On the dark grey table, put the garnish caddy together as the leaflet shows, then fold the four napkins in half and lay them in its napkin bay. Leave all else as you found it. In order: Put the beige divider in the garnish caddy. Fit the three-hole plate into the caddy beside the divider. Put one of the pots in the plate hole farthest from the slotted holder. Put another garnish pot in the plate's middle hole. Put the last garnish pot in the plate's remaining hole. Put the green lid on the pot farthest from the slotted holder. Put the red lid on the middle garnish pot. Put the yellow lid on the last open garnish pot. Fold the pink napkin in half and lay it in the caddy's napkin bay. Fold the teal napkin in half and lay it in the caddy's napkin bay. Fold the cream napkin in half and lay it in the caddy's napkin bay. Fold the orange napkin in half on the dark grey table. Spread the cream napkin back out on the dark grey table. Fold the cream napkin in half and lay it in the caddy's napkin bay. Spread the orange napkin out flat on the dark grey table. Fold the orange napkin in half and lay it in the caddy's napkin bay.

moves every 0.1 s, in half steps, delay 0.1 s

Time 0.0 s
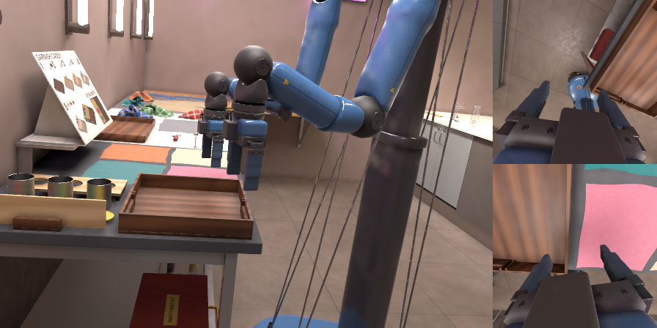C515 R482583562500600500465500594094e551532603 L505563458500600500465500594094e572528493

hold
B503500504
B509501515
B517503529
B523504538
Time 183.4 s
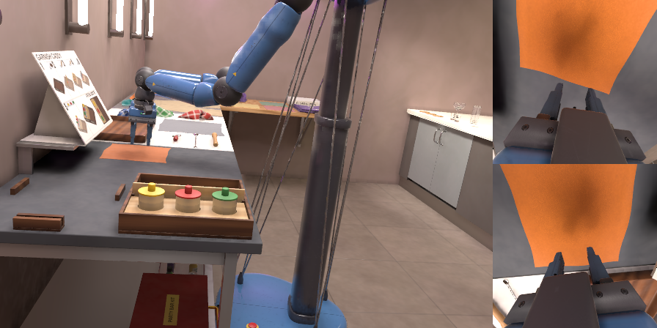C515 R403593672499600499401498484046e482526682 L409593632498600500599502516046e484528602

R492552521502512496500 L475552520501512497500
R500544507 L491546508
R502532499 L498532501
R501520497 L502522499501500502500
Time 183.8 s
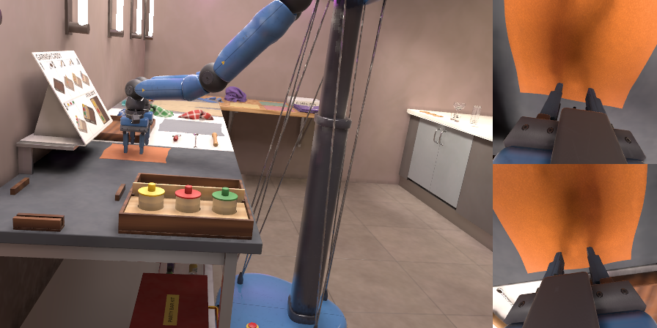C515 R402603675501600500401501490046e478522683 L405603635500600500599500510046e476521605

R502512499 L502514499
R500508500 L500508500
hold
hold
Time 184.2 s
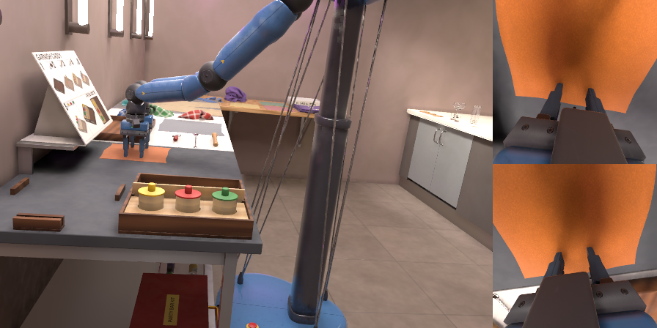C515 R402605674500600500401500489046e477521682 L406605635500600500600500510046e476521605

hold
hold
R502500499 L502502499
R500504500 L500506500
R500506500 L500508500
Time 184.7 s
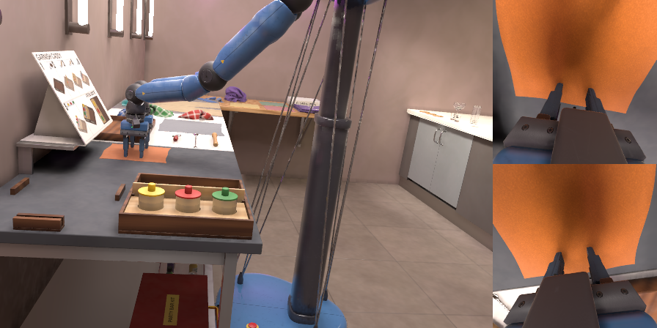C515 R402605674500600500401500489046e477521682 L406605635500600500599500510046e476521605

R500506500 L500508500
R500508500 L500508500
L500510500
hold
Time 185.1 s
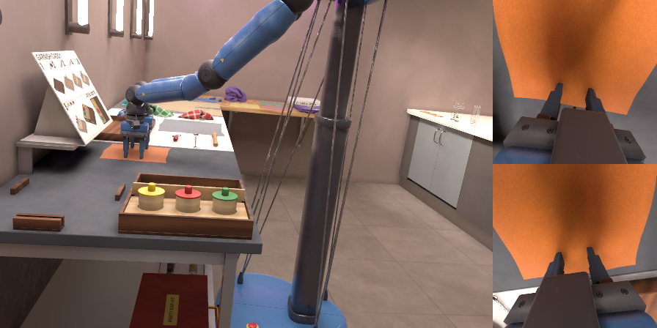C515 R402606674500600500401500489046e476520682 L406606635499600500600501510046e475520606

hold
L500508500
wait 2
R500508500499500498493 L500508500500500500493
L500510500
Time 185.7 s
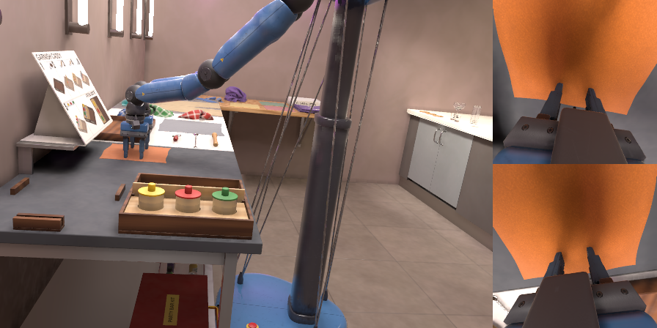C515 R402606674500600500401500489046e476520682 L406606635500600500600500510046e474520606

R500506500
R500506500500500500504 L500510500500500500504
R501506502500500500493
R500508500 L500508500501500502493
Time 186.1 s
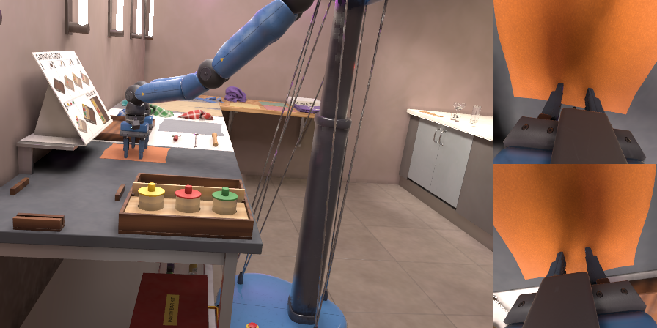C515 R402606674500600500401500489039e477521683 L406606635500600500600500510040e474519606

R500508500
R500508500500500500504
R500506500500500500504 L497508499500500500493
R498506501499500498504
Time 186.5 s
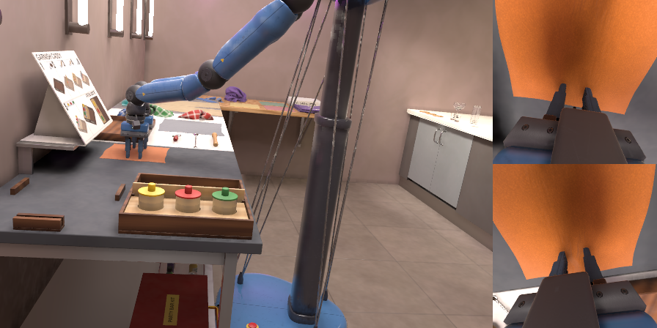C515 R402606674500600500401500489033e477521682 L406606635500600500600500510029e475520606

R498508501 L497510499500500500493
hold
R503508501502500499504 L500508500500500500493
hold
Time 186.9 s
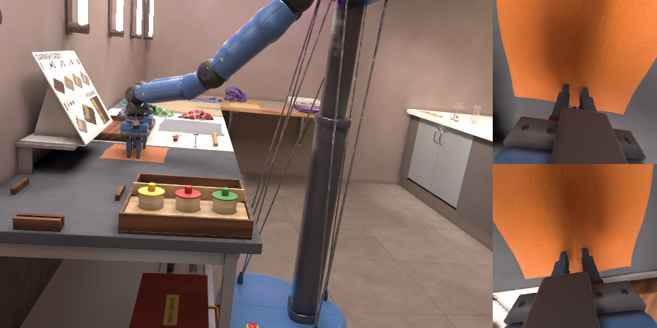C515 R401606674500600500401500489022e476520682 L406606635500600500599500510017e474519606

R501508502499500498504 L502508499500500500494
hold
R503508501500500500504 L500508500500500500496
hold
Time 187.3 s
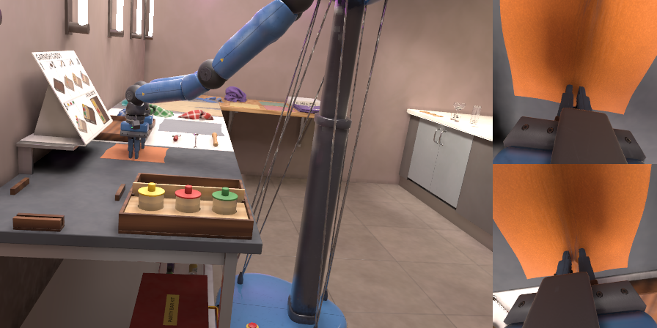C515 R401606674500600500401500489012e476521683 L406606635500600500599500510006e475520606

R503508501501500497504 L499510498500500500497
L499508498
R500508500500502500504
hold
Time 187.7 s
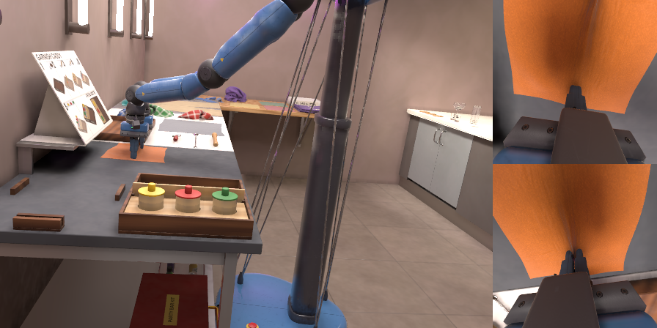C515 R402606674500600500401500489003e476521682 L406606635500600500599500510000e474520606

R501510502499500498504
hold
R501508502500500500504
L502510499
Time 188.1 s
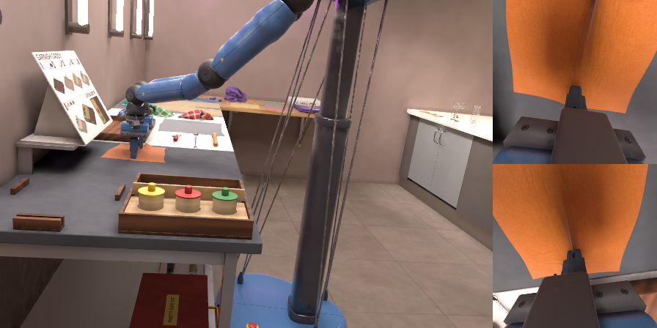C515 R402606674500600500401500489002e476521683 L406606635500600500599500510000e474520606

hold
R501510502
hold
L501508497
hold
R501508502
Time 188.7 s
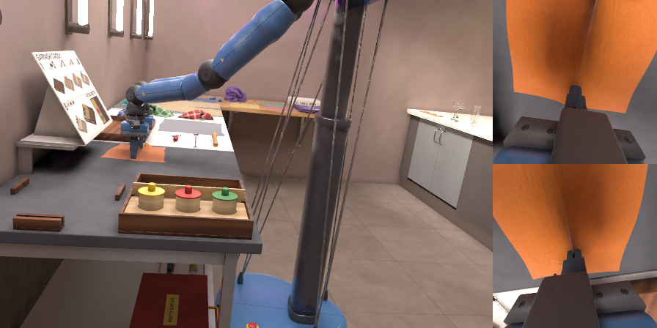C515 R402606674500600500401499489002e476521683 L406606635499600500599501510000e475520606

L501510497
hold
R501510502
hold
L501508497
hold
R501508502
L502510499
hold
R501510502
L501508497
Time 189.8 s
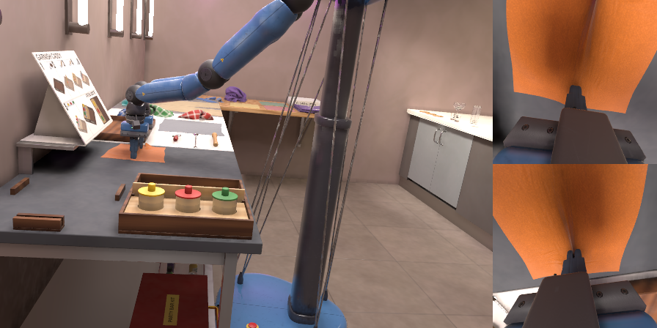C515 R402606674500600500401500489002e476521683 L406606635499600500599501510000e475520606

hold
hold
R501508502 L501510497
hold
hold
R501510502
L501508497
hold
hold
R501508502 L502510499
hold
hold
R501510502
L501508497
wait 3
R498502501
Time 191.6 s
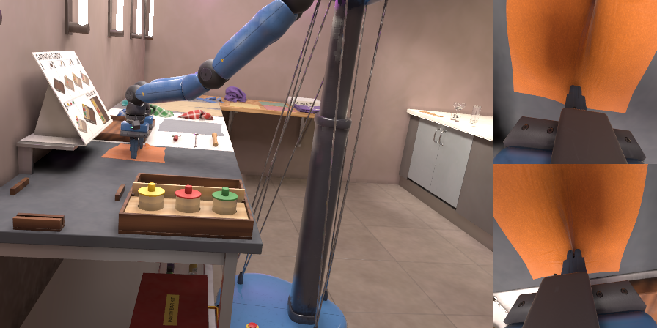C515 R402606674500600500401500489002e476521683 L406606635499600500599501510000e475520606

hold
hold
hold
R498500501
hold
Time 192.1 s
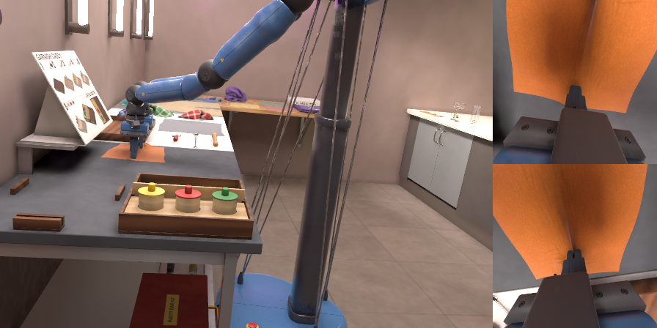C515 R402606674500600500401500489002e476521683 L406606635500600500599500510000e475520606

hold
hold
R500502500500500500540
R500502500500500500540
R498502501500500500540
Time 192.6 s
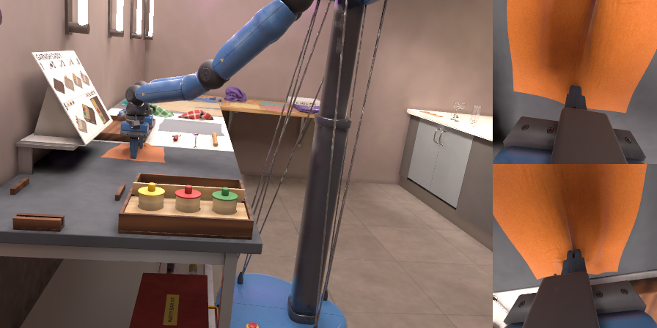C515 R402606674500600499401500489003e477521683 L406606635500600500599500510000e475520606

R497502499500500500540
R499502498500500500528
hold
R500502500
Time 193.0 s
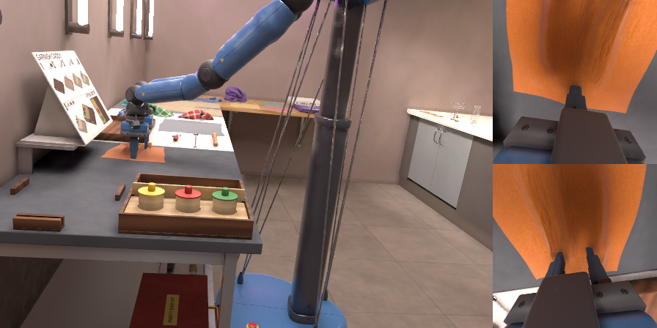C515 R401606674500600499401499489052e477521683 L406606635500600500599500510000e475520606

hold
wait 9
R500502500 L502504499
R501500502502500499500 L502500499
R501494502 L499494498
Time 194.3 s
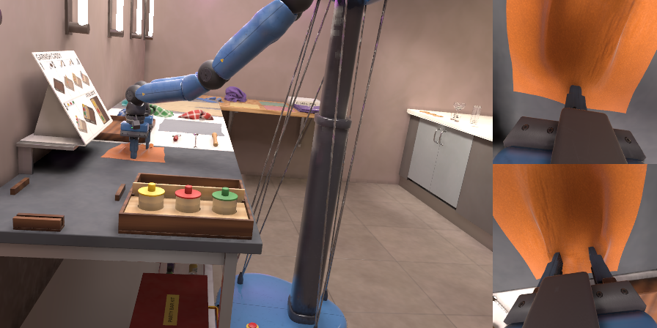C515 R402606674500600500401500490052e477521683 L406606635500600500599500510000e475520606

R500490500 L500488500
R502492499
R503496501
L502498499
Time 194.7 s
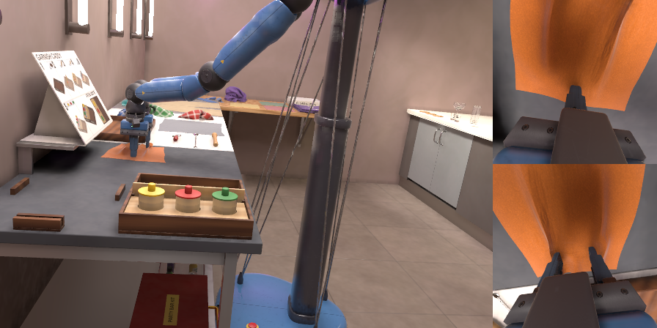C515 R402604674500600500401500489052e478522683 L406604635500600500599500510000e476521605

hold
hold
R503492501500500500493 L503494501
R505484501 L505486501
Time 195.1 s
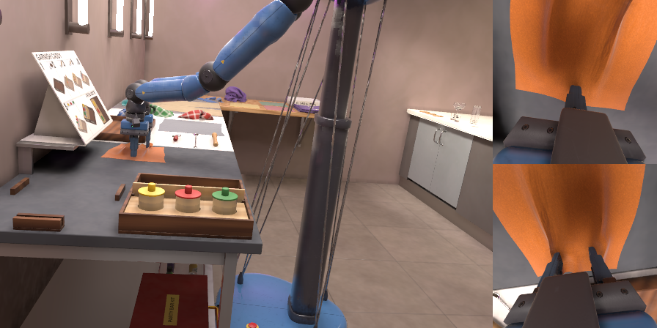C515 R402604675500600500401500489052e478522683 L406604635500600500599500510000e477522605

R508474502500498500500 L512474500500498500500
R512468504500496500493 L519468500500496500500
R526474508500494500493 L535474504500494500500
R540482511500492500493 L553482505500492500500
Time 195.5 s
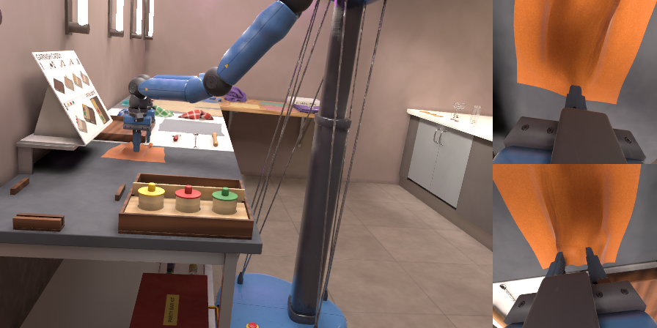C515 R405598676500600500401500487038e484527684 L410598635500600500599500513000e483527603

R548492513500490500493 L562492506500490500500
R549500515500490500493 L565500507500490500500
R548508513500492500493 L562508506499490498500
R542514512499492498493 L558514507499492498500
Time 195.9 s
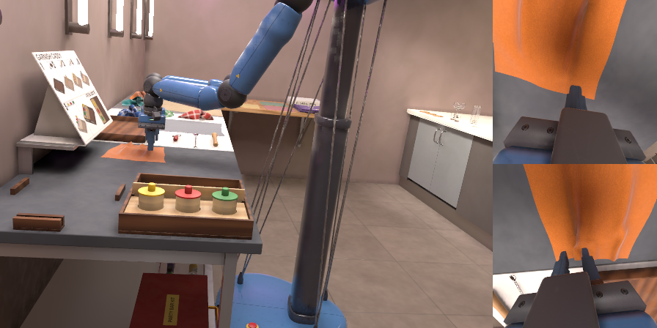C515 R415597679499600500402499480024e495534685 L424597637500600500598501521000e495535600

R529524508499494498493 L538524505502494499500
R514530503500498500493 L520530502
R505526501502498499493 L507524500
R501516502502498499495 L503516501
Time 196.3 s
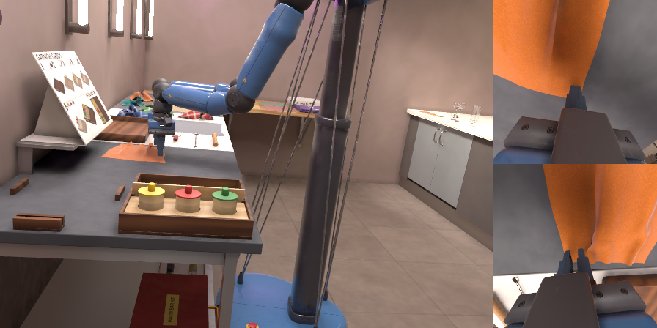C515 R420603680500600500403500477010e499536686 L430603637500600500597500523000e500537599

R500510500500500500497 L503512501
R503510501500500500497 L503510501
hold
L500500500
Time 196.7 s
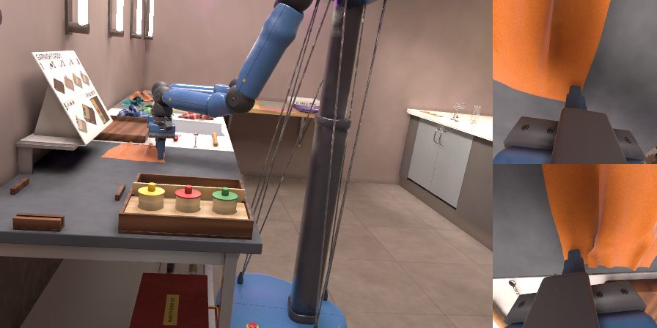C515 R420605680500600500403500476000e499536686 L430605637500600500597500523000e500537599

hold
hold
L500502500
R502504499 L502504499
R502506499 L502506499
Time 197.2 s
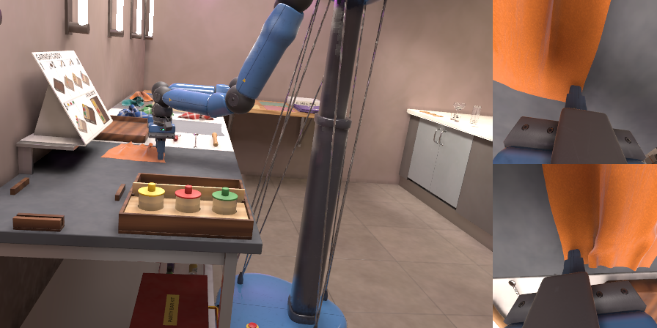C515 R420605680500600500403500476000e499536686 L430605637500600500597500523000e500537599

R500506500 L500506500
R500504500 L500506500
R500506500
R500508500 L500508500
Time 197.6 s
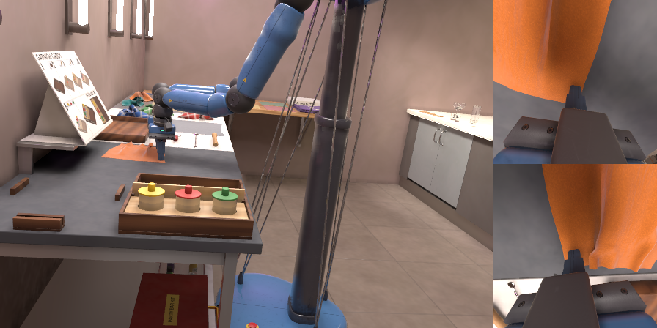C515 R420606680500600500403500476000e499536686 L430606637500600500597500523000e500537599

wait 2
L500506500
R503508501 L503506501
R505508501500502500500 L505506501
R513508502500504500500 L510508501499502498500
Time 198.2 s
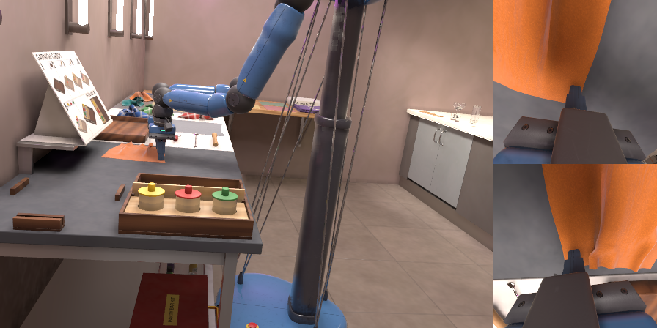C515 R420606680500600500403500477000e499536686 L430606637499600500597500523000e500537599

R523508503499504498500 L517508501499504498500
R531508505499504498500 L524508502499504498500
R538508505499506498500 L529508501499506498500
R541508506501506497500 L532508502501506497500
